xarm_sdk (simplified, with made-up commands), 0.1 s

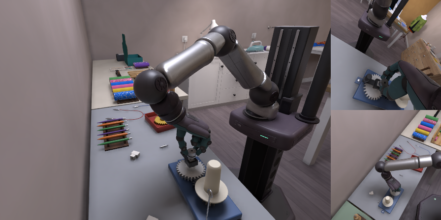R 545 57 97, 0 0 -100, -92 40 0, 18, tips 15 28 124, 25 60 126, 6 63 125, -10 43 56, -22 42 51. Camera 858 360 435, -53 -73 -43, -81 59 -1
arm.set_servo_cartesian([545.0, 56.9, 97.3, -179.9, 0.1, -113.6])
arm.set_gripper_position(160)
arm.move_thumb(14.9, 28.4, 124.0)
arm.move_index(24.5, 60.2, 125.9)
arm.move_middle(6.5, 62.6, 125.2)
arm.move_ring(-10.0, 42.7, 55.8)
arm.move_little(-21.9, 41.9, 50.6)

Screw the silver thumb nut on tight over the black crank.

arm.set_servo_cartesian([544.1, 56.3, 92.1, -179.9, 0.1, -113.7])
arm.set_gripper_position(32)
arm.move_thumb(16.7, 41.9, 120.4)
arm.move_index(22.9, 53.1, 123.5)
arm.move_middle(6.0, 56.5, 123.1)
arm.move_ring(-10.1, 42.9, 55.7)
arm.move_little(-21.5, 41.9, 50.5)
